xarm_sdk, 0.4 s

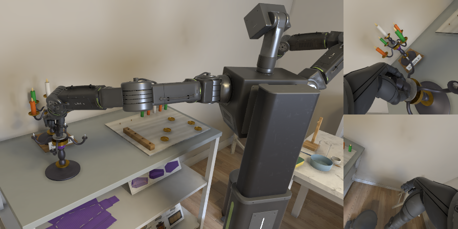R 482 -301 1184, 0 0 -100, 100 0 0, 81, tips 13 -10 103, 18 89 104, 3 90 105, -11 90 102, -24 88 86. L 187 763 1007, -2 0 -100, -90 -44 2, 19, tips 15 -24 104, 21 -56 105, 5 -55 104, -8 -34 48, -18 -34 44. Base. Camera -803 594 1543, 87 -25 -42, -24 -97 9
right.set_servo_cartesian([482.2, -300.7, 1184.0, -179.9, -0.1, 90.0])
right.set_gripper_position(850)
right.move_thumb(12.5, -10.4, 103.3)
right.move_index(17.7, 89.0, 104.3)
right.move_middle(3.3, 89.6, 105.3)
right.move_ring(-10.5, 89.9, 102.2)
right.move_little(-23.7, 87.8, 85.8)
left.set_servo_cartesian([186.5, 762.8, 1007.0, 179.1, 0.3, -63.8])
left.set_gripper_position(195)
left.move_thumb(14.9, -24.2, 104.0)
left.move_index(20.9, -56.1, 105.2)
left.move_middle(5.3, -54.6, 104.5)
left.move_ring(-8.2, -34.5, 47.9)
left.move_little(-18.0, -33.5, 43.9)
base.move(0.0, 0.0, 0.0)

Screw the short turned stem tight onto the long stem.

right.set_servo_cartesian([482.5, -299.5, 1184.2, -179.9, -0.1, 90.0])
left.set_servo_cartesian([188.9, 761.9, 1007.4, 180.2, -0.5, -101.6])
left.set_gripper_position(219)
left.move_thumb(14.9, -23.3, 104.0)
left.move_index(21.0, -57.4, 105.4)
left.move_middle(5.2, -56.0, 104.5)
left.move_ring(-8.3, -34.5, 47.9)
left.move_little(-18.0, -32.8, 44.7)
base.move(-0.1, 0.0, 0.0)
